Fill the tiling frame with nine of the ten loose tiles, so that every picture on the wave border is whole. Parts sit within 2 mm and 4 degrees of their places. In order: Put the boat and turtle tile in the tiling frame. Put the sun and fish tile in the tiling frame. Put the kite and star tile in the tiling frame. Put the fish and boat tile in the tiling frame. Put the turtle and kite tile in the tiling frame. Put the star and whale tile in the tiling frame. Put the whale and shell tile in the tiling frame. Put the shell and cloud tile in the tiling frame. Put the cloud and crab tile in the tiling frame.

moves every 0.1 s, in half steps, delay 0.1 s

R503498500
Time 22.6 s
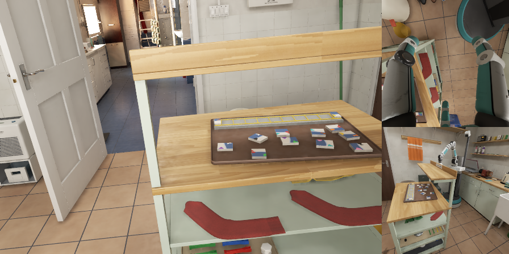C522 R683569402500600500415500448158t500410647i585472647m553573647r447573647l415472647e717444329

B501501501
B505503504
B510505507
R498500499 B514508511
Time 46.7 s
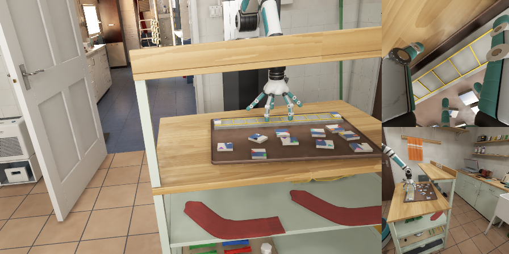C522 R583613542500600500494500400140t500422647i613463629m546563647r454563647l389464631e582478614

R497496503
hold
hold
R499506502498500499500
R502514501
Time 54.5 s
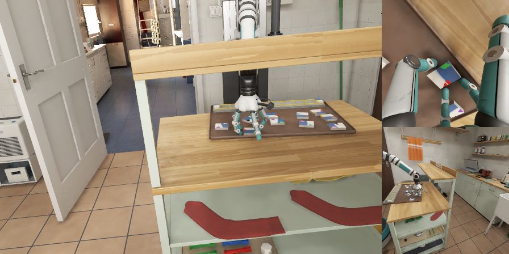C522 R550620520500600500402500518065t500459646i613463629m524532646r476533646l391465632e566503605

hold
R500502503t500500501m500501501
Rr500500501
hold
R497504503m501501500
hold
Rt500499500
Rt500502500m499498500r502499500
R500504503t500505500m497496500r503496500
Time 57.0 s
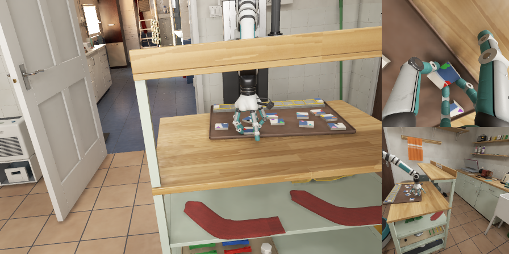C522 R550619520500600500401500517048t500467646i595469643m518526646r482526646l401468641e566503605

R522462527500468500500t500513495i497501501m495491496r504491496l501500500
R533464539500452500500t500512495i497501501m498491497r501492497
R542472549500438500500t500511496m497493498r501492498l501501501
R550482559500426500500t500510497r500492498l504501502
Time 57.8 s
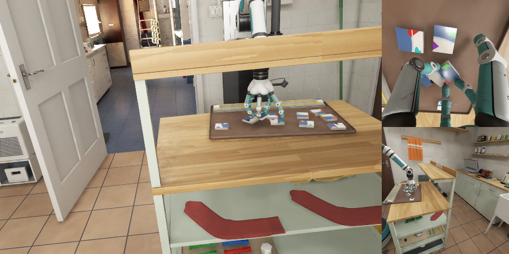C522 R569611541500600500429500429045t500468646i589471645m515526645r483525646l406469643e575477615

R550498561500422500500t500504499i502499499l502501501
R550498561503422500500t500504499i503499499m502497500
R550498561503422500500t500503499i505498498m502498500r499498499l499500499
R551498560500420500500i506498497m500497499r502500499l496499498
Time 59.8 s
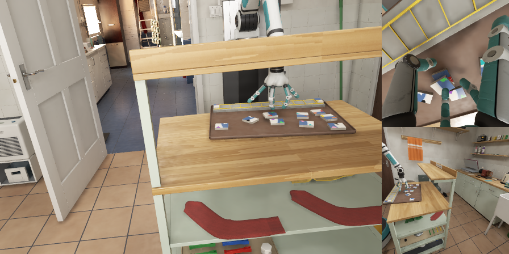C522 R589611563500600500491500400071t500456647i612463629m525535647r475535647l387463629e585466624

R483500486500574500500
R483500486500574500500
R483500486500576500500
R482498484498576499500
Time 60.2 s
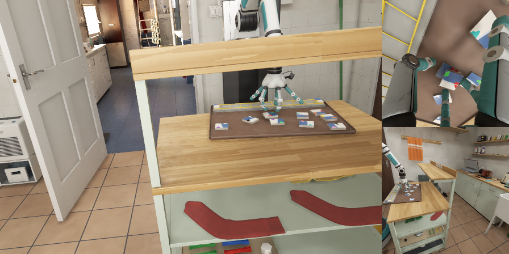C522 R586612560500600500445500417072t500456647i612463629m526536647r474536647l387463629e584467622

R482498484498574499500
R482498484500574500500
R483498486500572500500
R484498488500564500500
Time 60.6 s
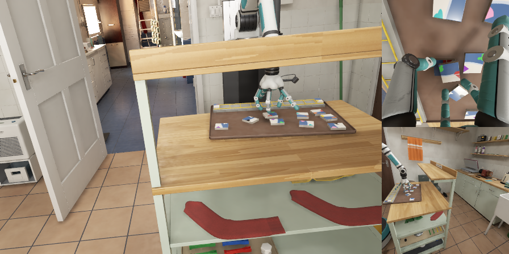C522 R582612557500600500408500460072t500456647i612463629m526536647r474536647l387463629e582469621

R487498491500552500500
R491502495500536500500
R494504498500522500500
R496504499499510502500
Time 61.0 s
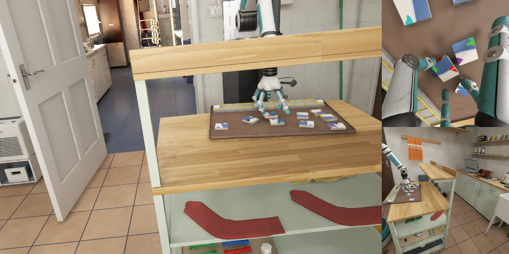C522 R580612554500600500400500494072t500456647i612463629m526536647r474536647l387463629e581471620

hold
R499498502500500500500
hold
R499498502
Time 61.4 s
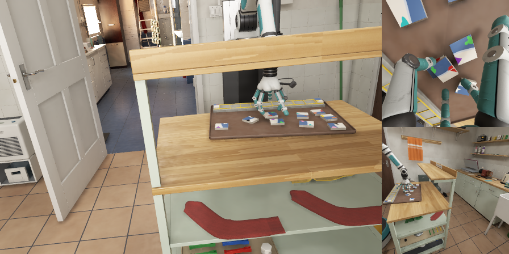C522 R580613554500600500400500496072t500456647i612463629m526536647r474536647l387463629e581471619

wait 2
R500504503
R499510504498502499500
R497514503
R497514500
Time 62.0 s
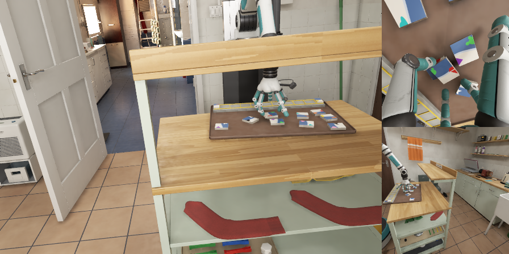C522 R580614554500600500400500497072t500456647i612463629m526536647r474536647l387463629e580472619

R499514502
R499512502
R497508503
R499504502
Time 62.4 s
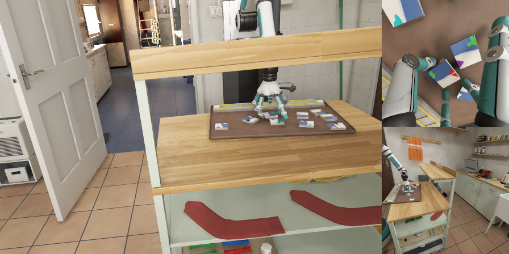C522 R580618554500600500400500497072t500456647i612463629m526536647r474536647l387463629e580474617

hold
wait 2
Rt500504500m498497500r502497500
Rt500505500m497496500r503496500
Rt500505500m497496500r503496500
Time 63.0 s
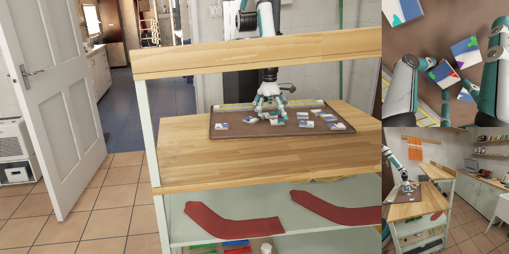C522 R580618554500600500400500497069t500458647i612463629m525534647r475534647l387463629e580474617

Rt500505500m497496500r503496500
Rt500506498m497495498r503495498l501500500
Rt500514495i497501503m493490496r507490496l503501503
Rt500518492i494502506m491487494r510487494l506502505
Rt500516493i493503506m492488495r508488495l506502505
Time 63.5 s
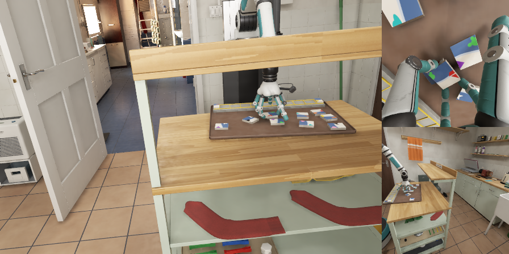C522 R580618554500600500400500497059t500463646i612463630m522530646r478531646l389464631e580474617

Rt500516495i493502506l506502505
Rt500515495i494502505m493488496l506502505
Ri494502505l506502504
Ri505499496l495499496
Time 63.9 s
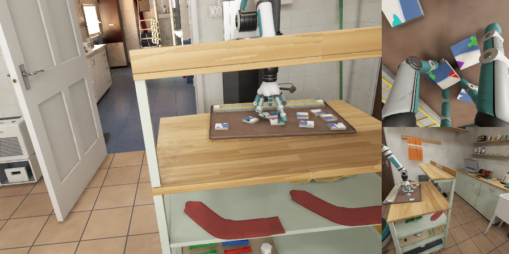C522 R580618554500600500400500497058t500464646i604466637m521530646r479530646l396466636e580474617

Ri505498496l495499496
Rl495499496
Ri505498496l496498496
Ri505499496l496498495
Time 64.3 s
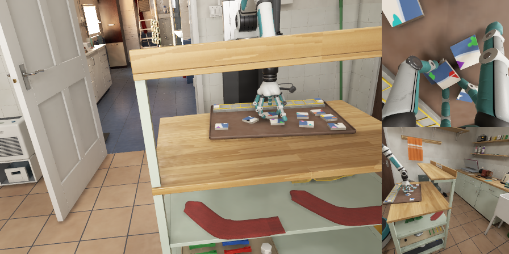C522 R580618554500600500400500497057t500464646i606465635m521530646r479530646l393466635e580474617

Ri505499496l496498495
Ri505499496l497499497
hold
hold
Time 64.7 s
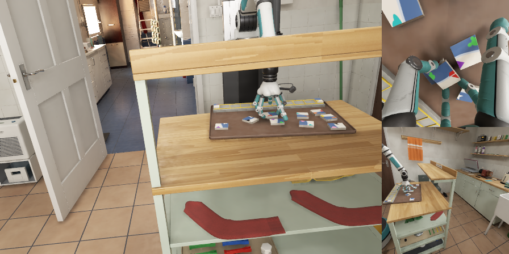C522 R580618554500600500400500497057t500464646i612464630m521530646r479530646l389464630e580474617

hold
R497492503
R499484504
R503474508500494500500
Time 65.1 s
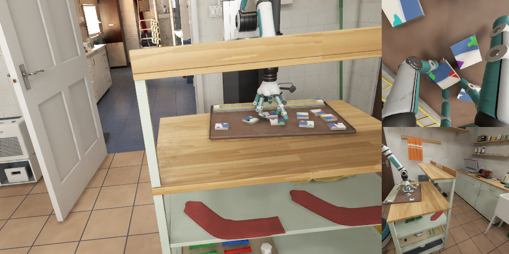C522 R580617554500600500400500497057t500464646i613464629m521530646r479530646l388463629e580474617

R510470513500486500500
R519470524500472500500
R530476536500460500500
R541486548500448500500
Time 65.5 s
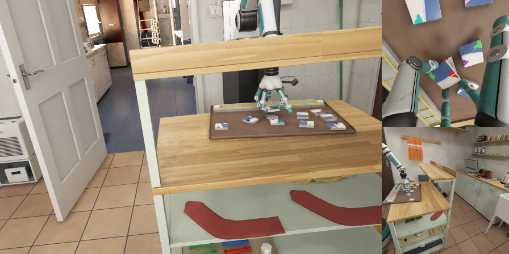C522 R583612558500600499402500482057t500464646i613464629m521530646r479530646l388463629e582469621

R547496553501438498500
R548498557501434498500
R548498557500434500500
R548498557500436500500
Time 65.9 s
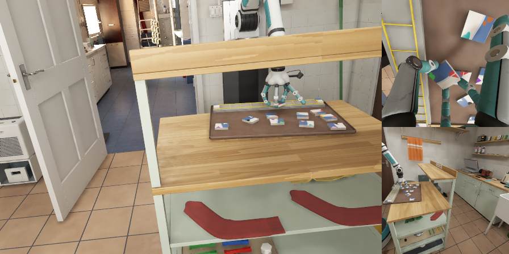C522 R595611571500600500424500435057t500464646i613464629m521530646r479530646l388463629e588463627

R548498557500436500500
R548498557500434500500
R547500556501436498500
R542508549501444498500
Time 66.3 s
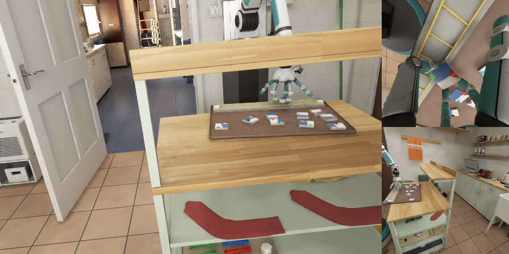C522 R605611582500600500459500409057t500464646i613464629m521530646r479530646l388463629e593460631

R534512540500454500500
R522512530500468500500
R513508519501482498500
R505504510501492498500
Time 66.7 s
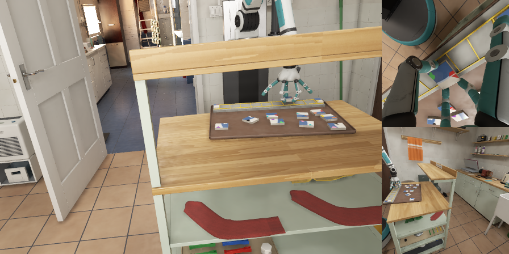C522 R612614590500600500490500401057t500464646i613464629m521530646r479530646l388463629e599460633

hold
hold
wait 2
R500504500
R500510500
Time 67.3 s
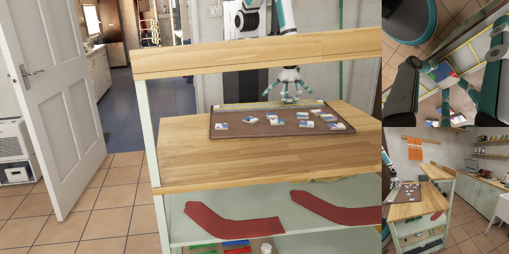C522 R612614590500600500491501400057t500464646i613464629m521530646r479530646l388463629e599460632

R499510502
R499508502
hold
R499502502
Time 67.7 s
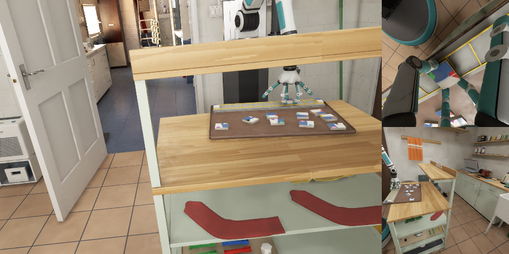C522 R612616590500600501491501400057t500464646i613464629m521530646r479530646l388463629e599461631

R497500503
hold
Ri502499498
hold
Ri502499498
Ri502499497
hold
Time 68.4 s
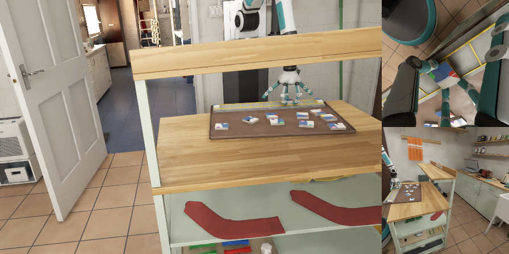C522 R612617590500600500491500400057t500463646i616463626m521530646r479530646l388463629e599462631

Ri503499497
Rt500512496m495491497r505491497
R499502502t500504499i502499498m498497499r502497499
Rt500499500i499500501m500501500r500501500
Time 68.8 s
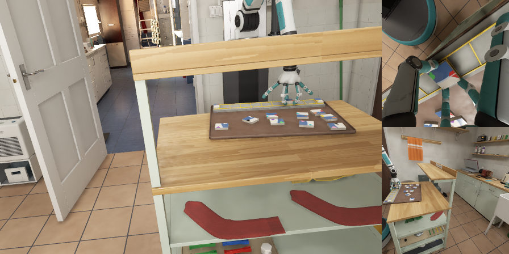C522 R612617590500600500491500400058t500463646i616462625m521530646r479530646l388463629e599462631

hold
R499500502500500500500t500500499m501501500r499501500
R499494502m501501500r499501500
R499486502t500498499m503503500r497503500
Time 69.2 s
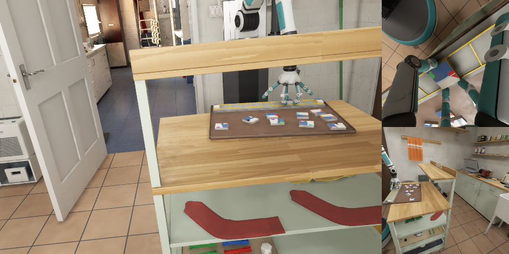C522 R612617590500600500491500400060t500461646i615462627m521531646r479531645l388463629e599462630

R499476502t500495500m504505501r496504501
R497470500500502500500i499501502l499500500
R502474491500508500500i498501502
R510484479500516500500r498501500
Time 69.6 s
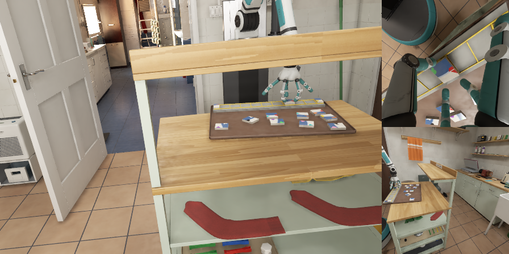C522 R612612589500600500489500401071t500456646i614463628m525535646r475535646l387463629e599459633

R521492460500530500500m501500500r499501500
R530498444500546500500
R541500425500560500500
R547498411500570500500
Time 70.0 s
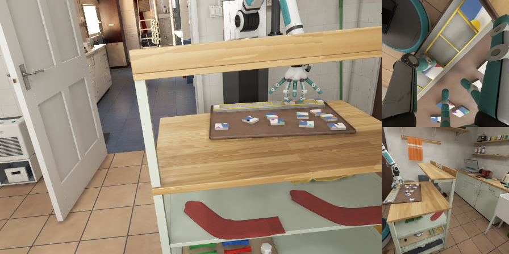C522 R618611579500600500463500407072t500456646i613463629m526536647r474536646l387463629e600461631

R548498407498574499500
R548498407498574499500
R548502407498574499500
R548508407497572500500
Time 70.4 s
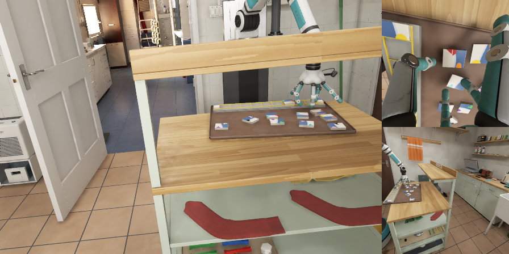C522 R630611555500600500415500447072t500456646i613463629m526536647r474536646l387463629e606474621

R541514419499564502500
R533514434498554499500
R522510456498538499500
R514506475498522499500
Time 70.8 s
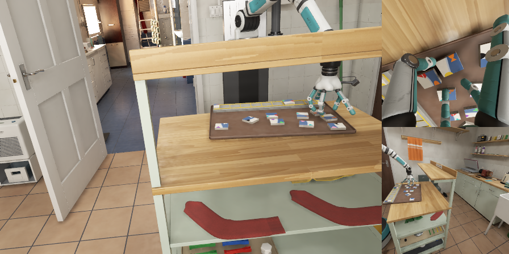C522 R637614541500600501402500482072t500456646i613463629m526536647r474536646l387463629e609485615

R506502490498510499500
R500500497
hold
hold
hold
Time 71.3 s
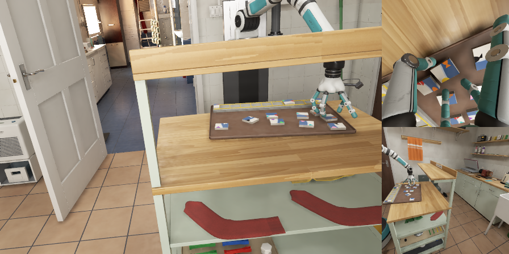C522 R639615539500600500401500489072t500456646i613463629m526536647r474536646l387463629e610489614

R496502502499504502500t500502500m498497500r502498500
R493508502497508500500t500504500m497496500r502496500
R496512502498506499500r502496500
R499514502t500504500m498497500r502496500
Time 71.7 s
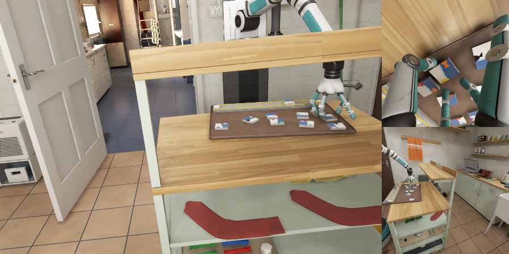C522 R638617538500600499400500493066t500459646i613463629m524533647r476533646l387463629e610490614

R499516502t500502500i499500501r501499500
R497514503t500509498i496501504m494493498r505493498l504501504
R497508503500500500500t500501500i499500500m499499500r501499500l500500501
R499504502t500504499i499500501m497496499r503497499l501500501
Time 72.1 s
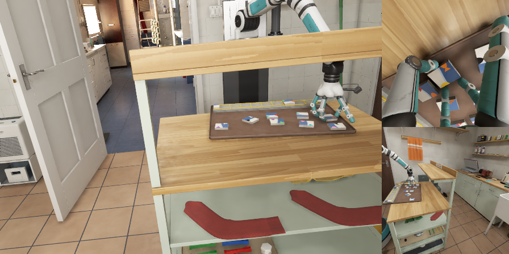C522 R638620539500600500400500493054t500465645i612464630m520528646r479529645l388464630e610492613

Rt500497502i502500498m502503501r499502501l499500499
Rt500498501i503499497
Rm503503501r498502501
Rt500497501i503499497r498502501l498499498
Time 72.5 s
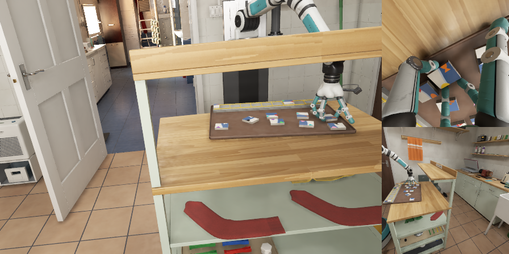C522 R638621538500600500400500493056t500464646i611464631m521529646r479529646l389464631e610492612

Rt500500501i502499498m501500501r500500501
Rt500504501m498497501r502497501
Rt500504500
Rt500510496i500501500m495492497r505493497l501500501
Rt500518492i497501503m490486493r510486493l504501503
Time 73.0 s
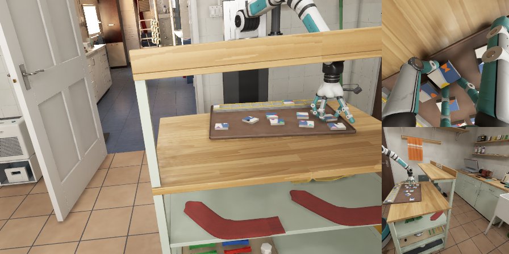C522 R638620538500600500400500493054t500466647i612463630m521529647r479528647l387463629e610492612

Rt500512496i492503507m493491496r507490496l508503507
Rt500509497i491503507m495493497r505492497l506502505
Rt500511495m494491496r506490496l506502505
Rt500511496i495501503m495491497l506502505
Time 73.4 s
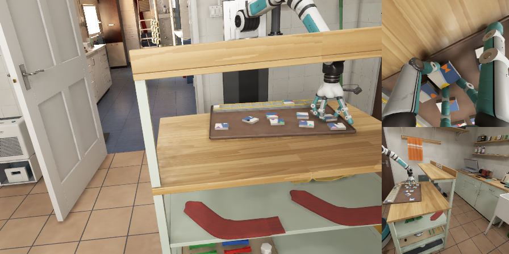C522 R638621538500600500400500493050t500468646i603467638m519527646r481527646l394465635e610493612

R497498503t500510496i495501503r505491497l506502504
R497494503i494502503l505502503
R499486502i494502503l503501502
R499474502500494500500t500509496i495502503m496493497r504492497l505502503
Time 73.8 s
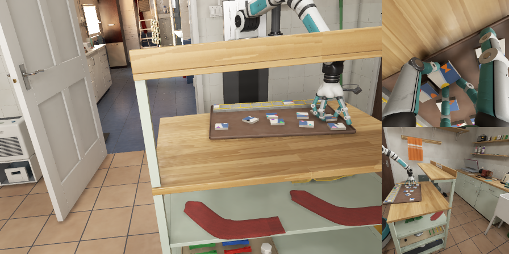C522 R638620539500600500400500493050t500468646i596469642m519527646r481527646l402468640e610492613

R497464500500484500500i494502503
R497462497500468500500
R495466496500454500500t500510496m496492497l503501501
R494474495500442500500t500511496r505491497
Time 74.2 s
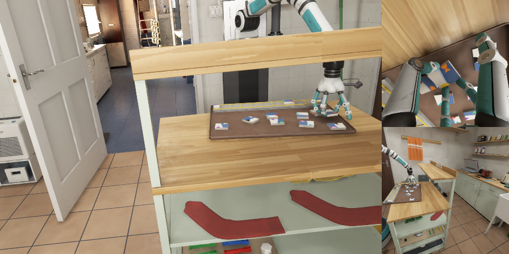C522 R638614538500600500402500480050t500467646i590471645m519527646r481527646l406469643e610489614

R494484495500432500500l503501501
R494492495500428500500l503501502
R495498493500426500500
R495504493500426500500
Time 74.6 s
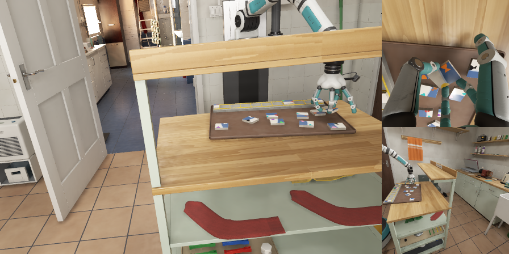C522 R637611537500600500423500436050t500467646i589471645m519527646r481527646l409471644e609487614

R494508495500428500500
R494512495500436500500
R495514496500448500500m497493498r504492497l499500499
R496512499500464500500
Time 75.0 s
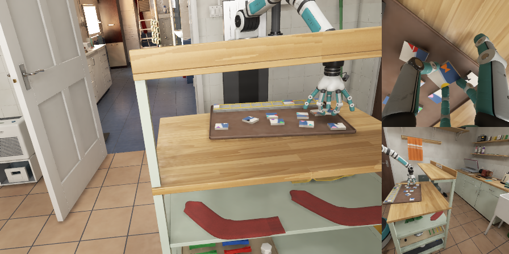C522 R636613535500600500466500406050t500467646i589471645m519527646r481527646l410471646e608490613

R497508500500478500500
R499502502498490499500t500510496r503492497l501500500
Rt500509497
R499496502500500500500
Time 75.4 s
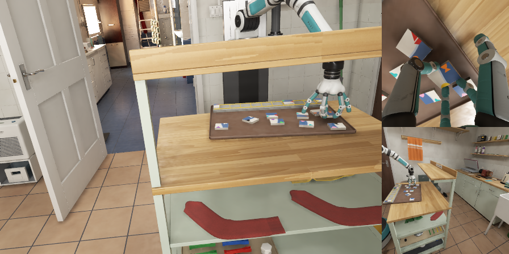C522 R636615534500600500485500401050t500467646i589471645m519527646r481526646l411471645e608491612

hold
hold
hold
R497508503t500509497m498494498r503493498
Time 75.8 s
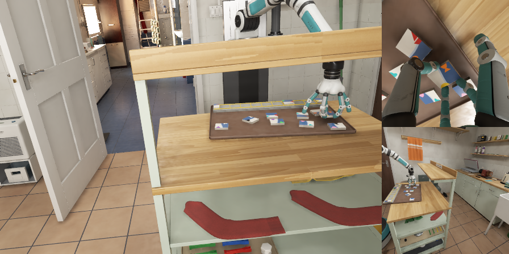C522 R636615534500600500485500401050t500467646i589471645m519526646r480526646l411471645e609492612

R499518504
R500518503r502493498
R499514502
R499508502t500508497m499495498
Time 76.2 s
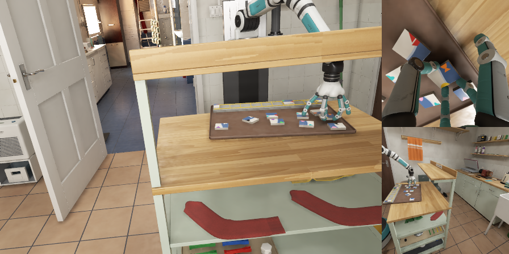C522 R636619534500600500485500401050t500467646i589471645m519526646r480526646l411471645e609494611

R499506502r502494498
R497506503
Rt500509497
hold
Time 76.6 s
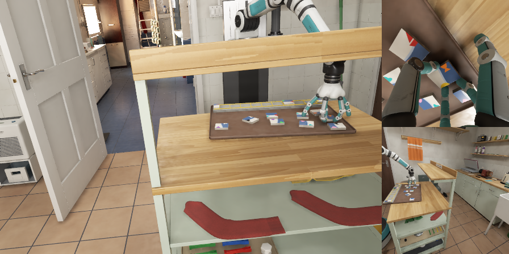C522 R636620534499600500484500401050t500467646i589471645m519526646r480526646l410470644e609495611

hold
R497504503t500505498m499497499r501497498l501500501
R497506503t500499500m500499500r500499500l500500501
Rm500501500r499500500l501500500
R496504505m501501500r499501500l500501500
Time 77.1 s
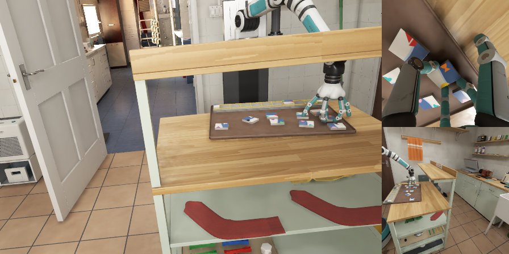C522 R636620534499600500484500401052t500465647i589471645m520527646r480527646l409470644e609496611

R496498505t500500499m501501500
R496490505t500499500m501501500r499501500l501500500
R496478505t500495500i502500499m503504500r497504500l499500500
R497468503t500492500i512496493m505507500r495507500l489496494
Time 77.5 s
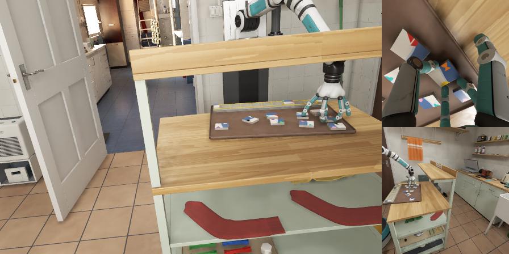C522 R636619534499600500485500401055t500464646i589471645m521528646r479528646l410470644e609495611

R499462502500506497500t500490500i516495491m507509500r494509500l484495490
R499466502501516498500t500489500i515495490m507510500r494510500l485495490
R499474502500530500500i512496491r495508500l489497491
R497486503500544500500i504498496m503504500l493498494
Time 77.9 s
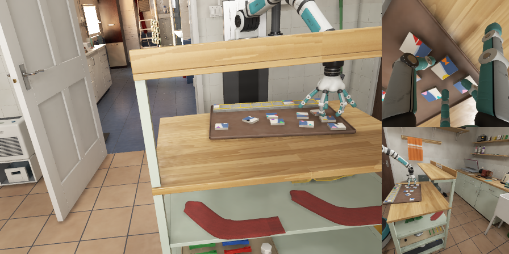C522 R636611534500600500472500404082t500451647i606466635m529539646r471539647l392465633e608489613

R497494503500556500500i504499497
R496496502500566500500i504499496l497499498
R496496502498570499500
R497496503498572499500
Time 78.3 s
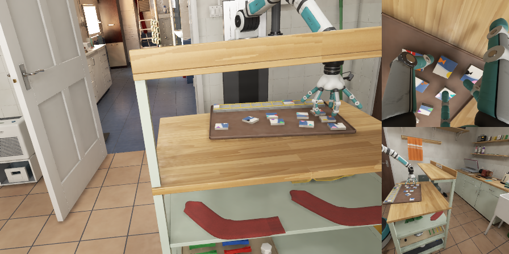C522 R636611535500600500436500423086t500449647i611464631m530541646r470541646l387463629e608489613

R496498505500570500500
R496500505500570500500
R496504505500572500500
R497508503500570500500
